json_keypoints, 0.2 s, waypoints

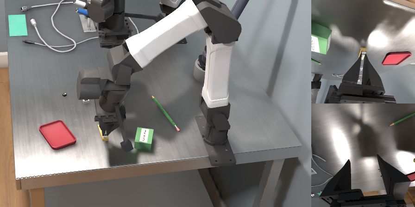R 269 1 102, -3 0 -100, -5 100 0, 75. L 363 286 28, 12 -44 -89, 99 12 8, 9. Camera 492 1324 939, -19 -77 -61, -98 17 9
{"right": {"points": [272.0, 1.8, 222.4, 271.1, -46.0, 102.5, 266.4, 48.9, 102.4]}, "left": {"points": [348.3, 338.6, 134.7, 377.3, 287.7, 29.1, 348.9, 284.3, 26.8]}}

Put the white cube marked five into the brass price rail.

{"right": {"points": [271.8, 2.0, 222.4, 270.8, -45.8, 102.5, 266.0, 49.1, 102.3]}, "left": {"points": [348.7, 337.4, 133.0, 372.5, 285.7, 26.9, 352.7, 283.5, 25.4]}}
